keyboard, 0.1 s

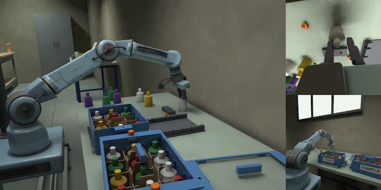R 184 320 1198, 23 97 9, 40 -1 -92, 30. Base. Camera 401, -1 25 97, 100 4 0

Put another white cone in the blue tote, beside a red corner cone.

> r1 x30
